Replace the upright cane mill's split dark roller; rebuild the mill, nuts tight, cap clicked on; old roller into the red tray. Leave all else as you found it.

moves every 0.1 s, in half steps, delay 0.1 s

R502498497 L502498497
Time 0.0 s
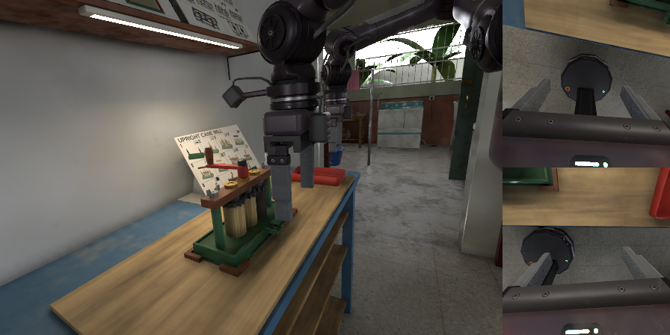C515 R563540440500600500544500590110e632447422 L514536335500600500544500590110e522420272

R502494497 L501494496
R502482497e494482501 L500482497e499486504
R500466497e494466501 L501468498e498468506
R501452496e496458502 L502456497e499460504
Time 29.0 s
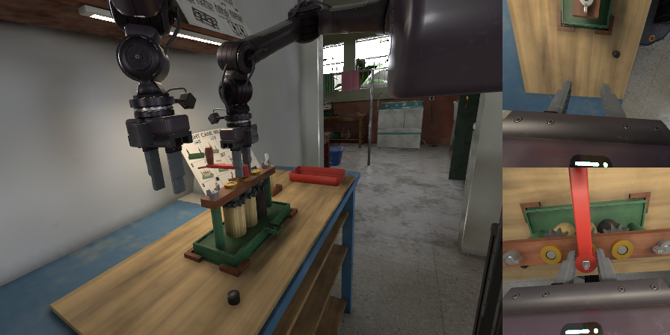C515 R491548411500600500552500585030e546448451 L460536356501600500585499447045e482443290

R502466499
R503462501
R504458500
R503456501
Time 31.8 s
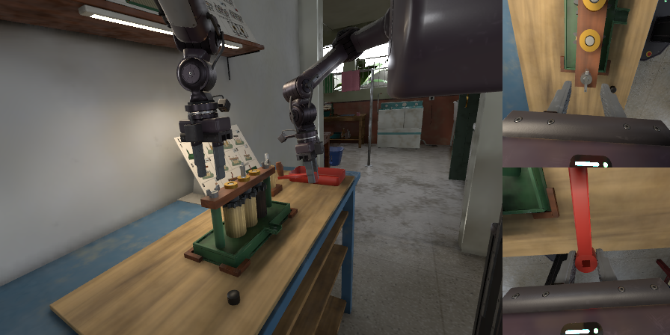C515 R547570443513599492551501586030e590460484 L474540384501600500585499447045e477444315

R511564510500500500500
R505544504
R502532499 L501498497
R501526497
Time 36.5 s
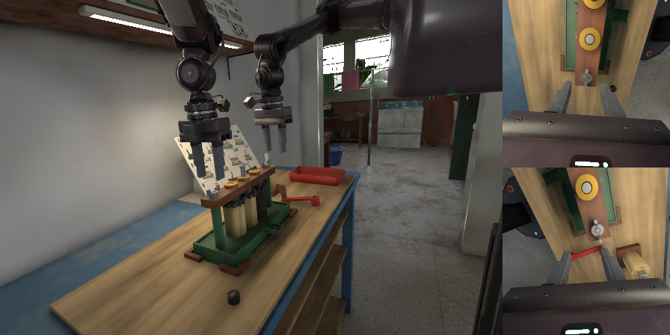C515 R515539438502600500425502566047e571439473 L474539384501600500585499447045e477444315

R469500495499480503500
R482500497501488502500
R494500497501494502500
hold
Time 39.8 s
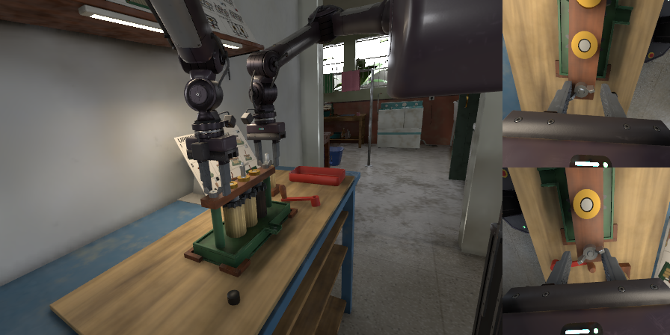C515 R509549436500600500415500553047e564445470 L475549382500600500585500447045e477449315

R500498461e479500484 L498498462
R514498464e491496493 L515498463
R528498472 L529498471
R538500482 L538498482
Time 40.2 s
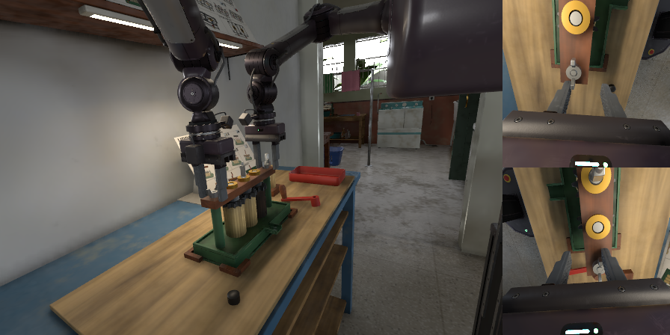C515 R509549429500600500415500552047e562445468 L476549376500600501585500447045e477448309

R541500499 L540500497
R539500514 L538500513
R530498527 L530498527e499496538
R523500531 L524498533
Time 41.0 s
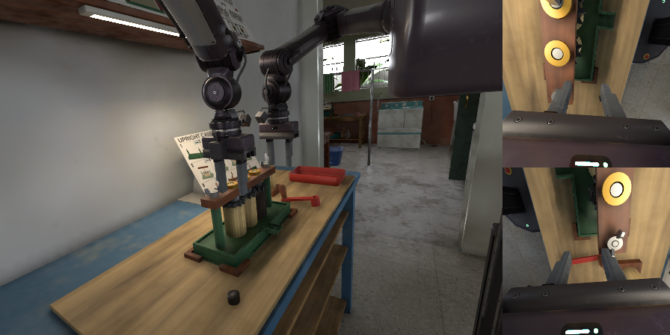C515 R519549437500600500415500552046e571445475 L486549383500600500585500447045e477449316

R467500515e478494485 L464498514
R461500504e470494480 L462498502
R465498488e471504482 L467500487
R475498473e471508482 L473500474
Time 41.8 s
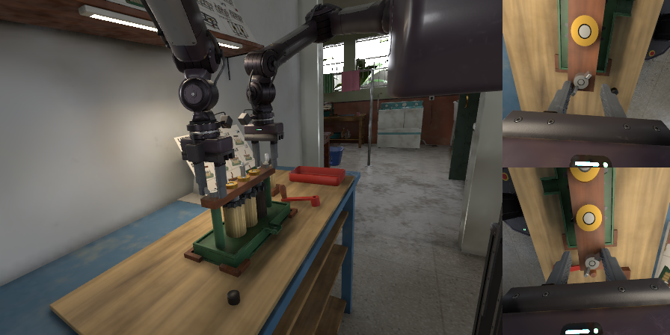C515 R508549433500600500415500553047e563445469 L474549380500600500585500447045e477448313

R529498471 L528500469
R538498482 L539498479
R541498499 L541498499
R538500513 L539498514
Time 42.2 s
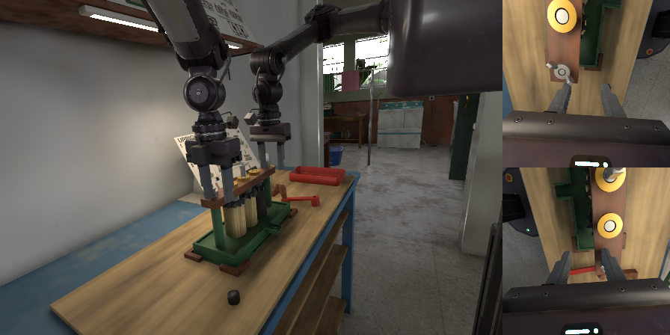C515 R514549428500600500415500552047e564445470 L481549374500600500585500447045e477449307

R530500524 L531498526
R523500531 L523498531e500494539
R517500537 L517498537e500494539
R510500541 L509498539
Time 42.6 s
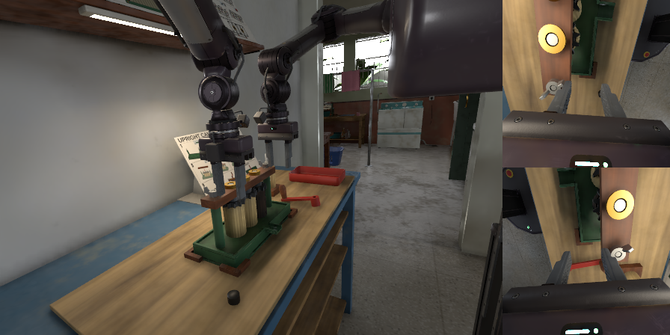C515 R519549433500600500415500552047e570445474 L486549380500600500585500447045e477448314

R493498536 L492498535
R477498528 L477498528
R465498516e479496487 L465498516
R460500503e471496482 L463500503
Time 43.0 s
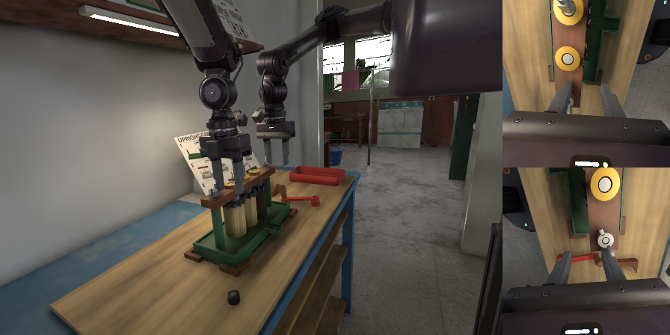C515 R515549440500600500415500552046e570445474 L482549386500600500585500447044e477449319

R465498488 L467500487
R475498473 L473498474
R481498464 L480498465
R487498461 L485498462
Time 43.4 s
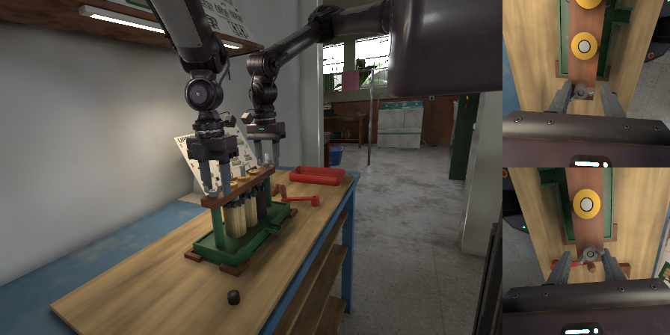C515 R509550437500600500415500553047e566445471 L476549384500600500585500447045e477448317

R498498462 L497498460
R514498464 L512500461
R528498469 L528500469
R537498481 L537498481
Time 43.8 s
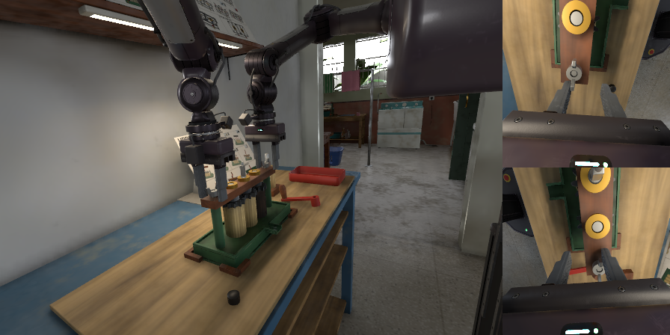C515 R509549429500600500415500552047e562446469 L476549376500600501585500447045e477448309

R540498497 L540498497
R538500513 L539498514
R531500526e526492517 L531498526
R523500531 L523498531e500494539
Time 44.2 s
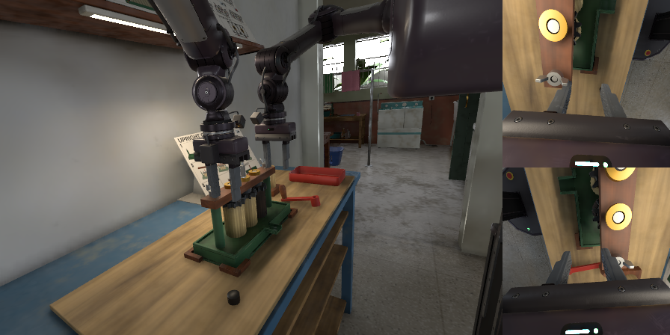C515 R517549429500600500415500552047e566446472 L483549376500600500585500447045e477449309

R516500535 L518498536e500494539
R509500539 L509498539
R494498538 L494498534
R478498529 L477498528
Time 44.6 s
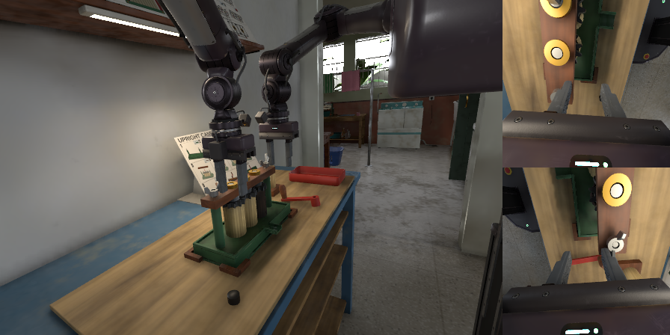C515 R519549437500600500415500552046e571444475 L486549383500600500585500447045e477448316

R465500516 L465498516
R463500501500500500500 L464500502
R470498485 L470500485
R478496474 L477498472
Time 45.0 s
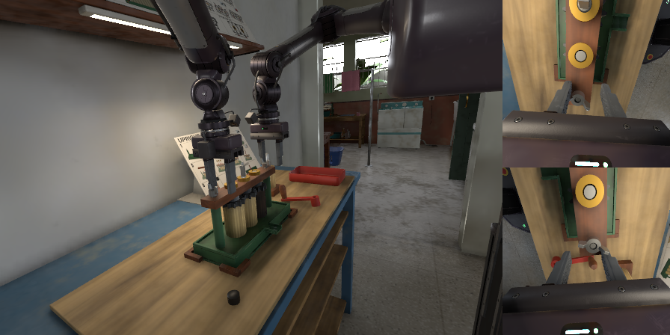C515 R511550440500600500415501552047e569445473 L478549386500600500585500447045e477449319

R484496468 L483496466
R487498466 L487498466
R499500463 L499500466
R510500469 L508500470
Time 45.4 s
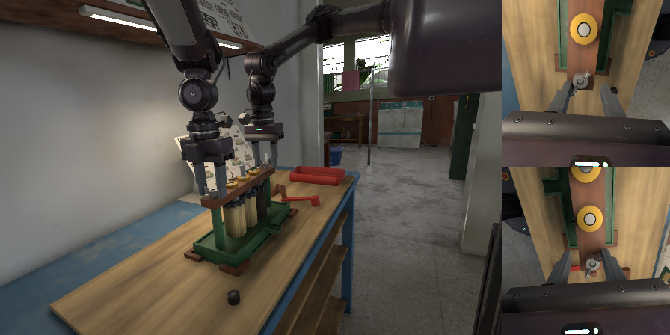C515 R508549433500600500415500552047e563446470 L474549379500600500585500447045e477448313

R505498497 L505498497
R495498526e503494501 L498498524
R494500541 L497500539
R501500537 L499500538
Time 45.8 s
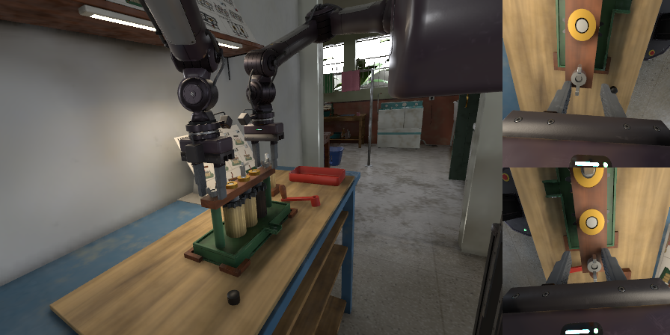C515 R507549435500600500415500552047e563445469 L474549381500600500585500447045e477449314

R503500521 L501498522
hold
hold
R502498496500500500460 L502498496500500500460
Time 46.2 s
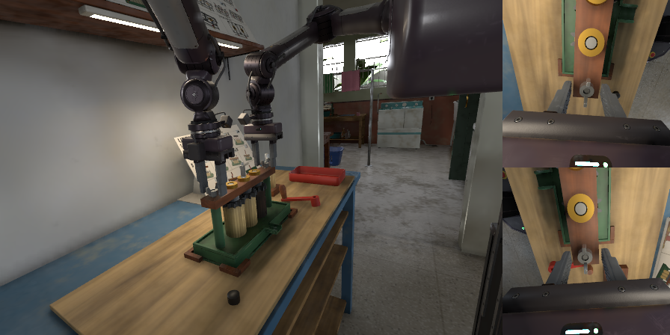C515 R508550437500600500415500552047e564445470 L474549384500600500585500447045e477449317

R502498499500500500460 L502500499500500500460
R503498501500500500460 L503500501500500500460
Le500494504
hold
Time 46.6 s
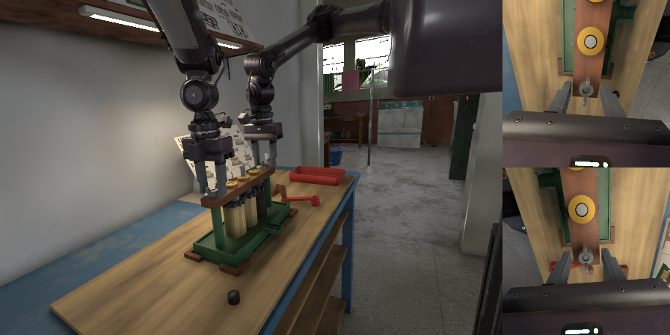C515 R508549437500600500415500552045e565445470 L474549384500600500585500447044e477449317

R503500498500500500462 L502498499500500500463
hold
L501498497
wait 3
R502500499
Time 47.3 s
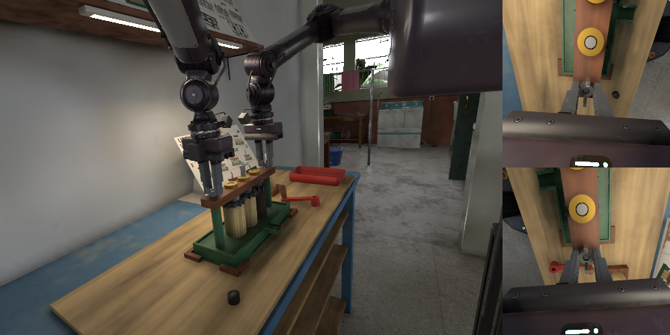C515 R508549437500600500415500552021e565445470 L474549384500600500585500447021e477448317

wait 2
R502494499 L501494497
R502488499 L501488497
R501484497 L502482496
R501482497 L502480496
R501478497 L501480497
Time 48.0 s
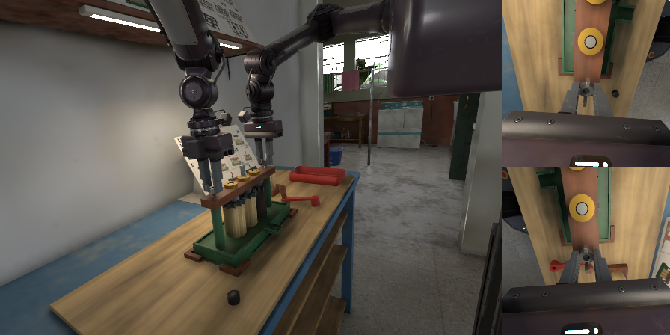C515 R508548438500600500415501552021e565444471 L474547384500600500585500447021e477447316

R502478499 L503480501
hold
hold
R502498499 L502498499
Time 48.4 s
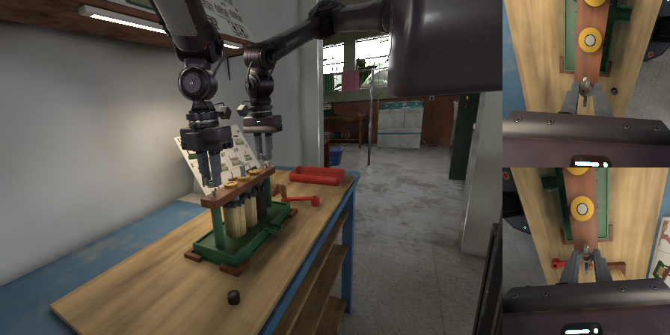C515 R507544437500600500415500552021e566442471 L474544384500600500585500447021e477446316

hold
R505498497 L503498498
R514498492 L514498492
R526498485 L528498484
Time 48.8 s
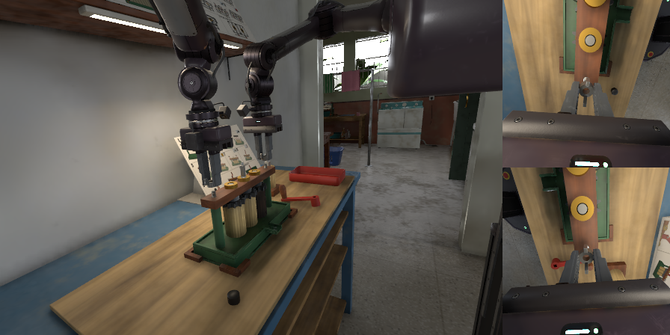C515 R508544437500600500415501552021e566442471 L475544384500600500585500447021e477446315

R547500470 L549500469
R569502455e515500510 L570502457
R581506448e515502510 L582506450
R583516447e510512508 L585516448
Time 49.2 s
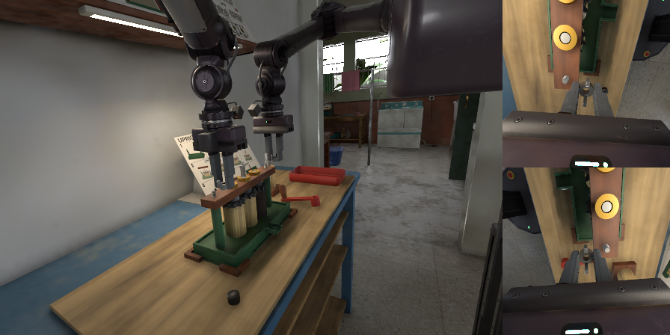C515 R519545430500600500415500552021e570442474 L486544377500600500585500447021e477447308

R571546456e499528505 L573544455
R554574466e483544498 L554570466e496536505
R530592480e475556494 L531590482e495546519
R512598493e476562491 L515600494e496552525
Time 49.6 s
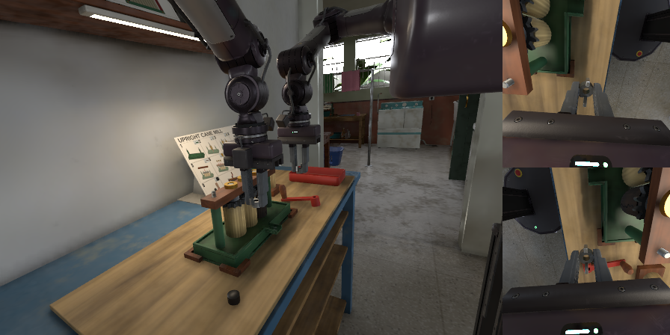C515 R533554421500600500415500552021e569448474 L500554368500600500585500447021e477452307

R507600496e478562490 L508602498
R505594497 L506596499
R505578497e495564491 L505578497
R505558497e504558495 L505558497
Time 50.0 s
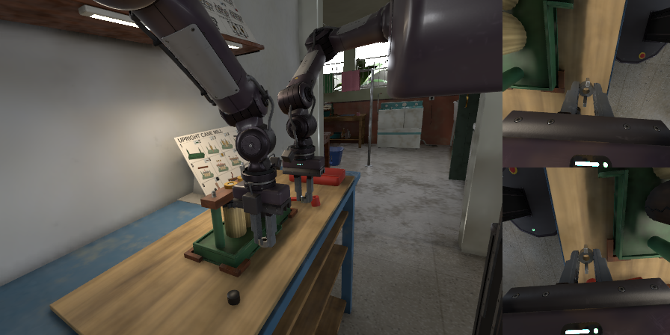C515 R534577420501600500415501552021e564462471 L502576367501600499585499447021e476464313

R504542500e505540497 L504542500
R503532501 L502532499
R500526500 L500524500
R502520499500500500519 L500520500501500502519e504522500
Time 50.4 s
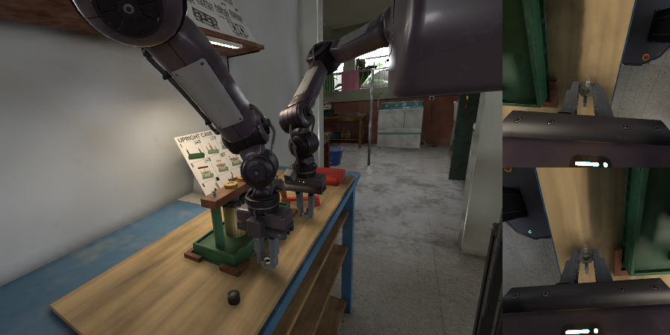C515 R535588420500600500415501552021e564472470 L502588367500600500585500447021e477471315

R502510499 L502512499
hold
hold
hold
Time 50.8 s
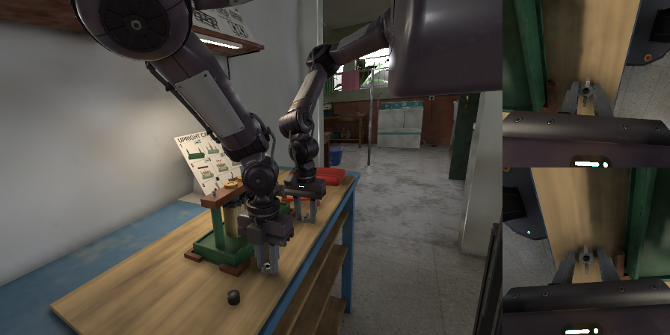C515 R535590420500600500415501552040e564473470 L502590367500600500585500447030e478473315

hold
hold
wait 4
L503498501
hold
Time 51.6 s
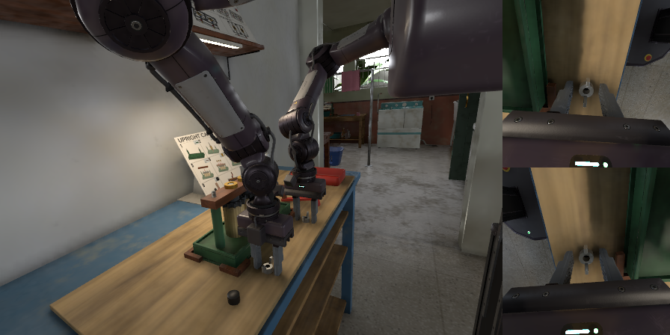C515 R534590420500600500415501552040e564473470 L502590367500600500585500447040e478473315

hold
hold
R502486499 L502486499
R503468501501500502540 L502466499500500500530
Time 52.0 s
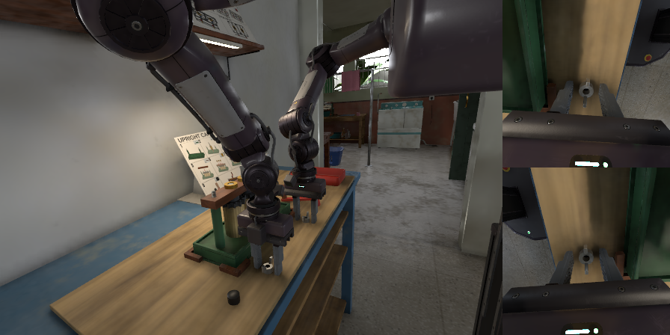C515 R534589420500600500415501552040e564473470 L502589367500600500585500447040e478473315

R505442504501500502540 L501438502
R509418511500500500540e520448523 L502414503
R511402519500500500540e529436525 L505400504
R513398522500500500527e536434525 L506394506
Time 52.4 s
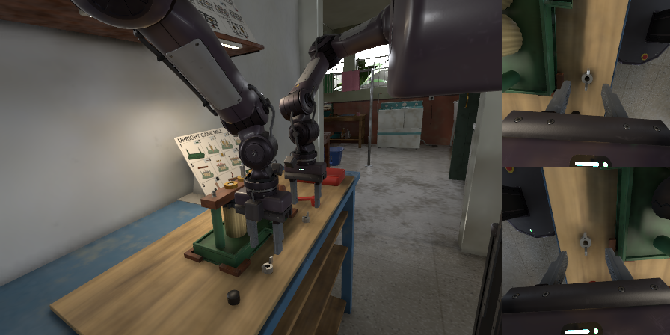C515 R535575422500600500415500552066e567466473 L502575368500600501585501447055e477467312

R512396528e544436523 L502390508
R510398533e553440523 L503390512
R503404545e558446519 L499396526
R495414559e558454517 L493404543e506434526
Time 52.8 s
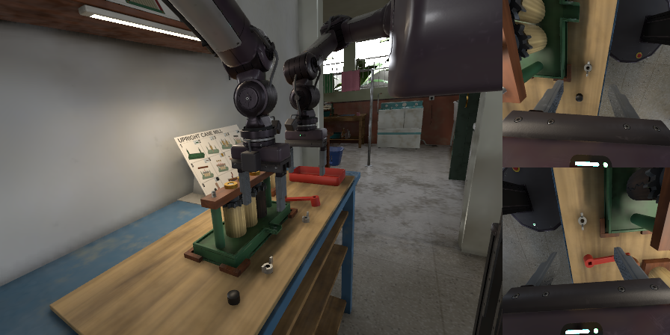C515 R537553429499600500415499552085e578451479 L502551371499600501585501447070e476454308

R484432576e554466513 L486424566e511428554
R474452590e545478509 L479446587e516434579
R467470598e528488504 L473470600e518460589
R463482598 L469486602e518488589
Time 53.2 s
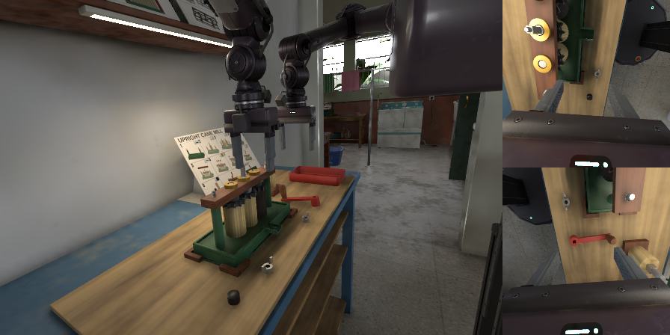C515 R533539446499600499415500552085e591443482 L498536387500600500585500447070e479439319

R464486593 L471494596e519502584
R469486581 L475496584e521504576
R477488555 L483496558
R488492530 L490498534
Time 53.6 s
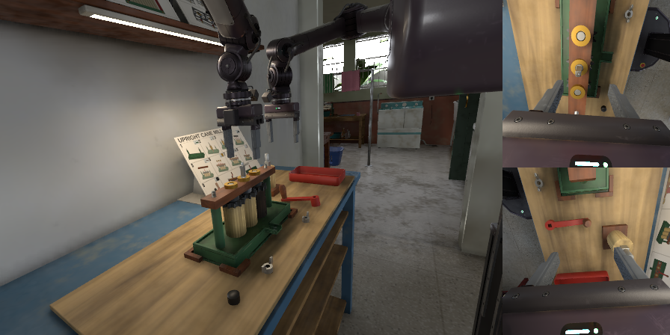C515 R525536467500600499415500552085e593442483 L492535408500600500585500447070e483437337

R495496512 L496498514
L500498500
hold
hold
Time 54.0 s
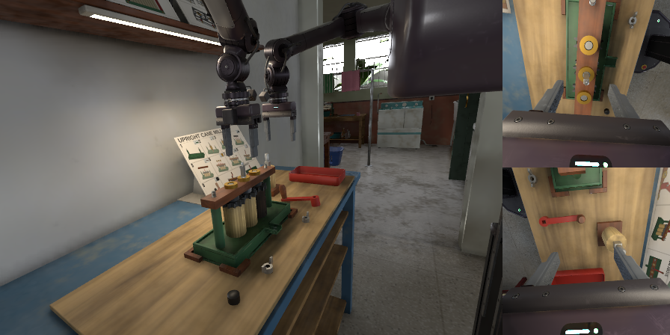C515 R524536470500600500415500552085e593442482 L491534411500600500585500447070e485438342

hold
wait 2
L501500495
hold
L500498496
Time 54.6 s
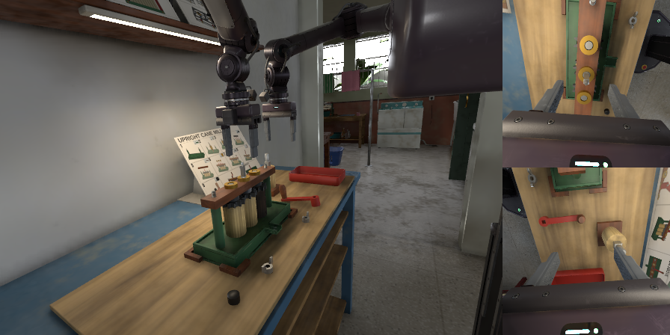C515 R524536470500600500415500552085e593442482 L491535411500600500585500447070e484438342

hold
hold
L501510497
L502522496
L502536496
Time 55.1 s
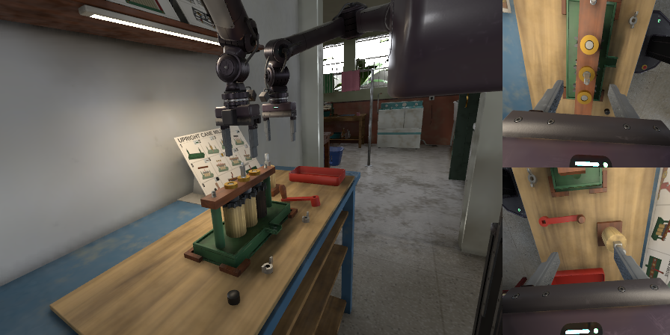C515 R524536470500600500415500552085e593442482 L491535411500600500585500447070e484439342

L501544497
L501544497
L500542496
L502542496
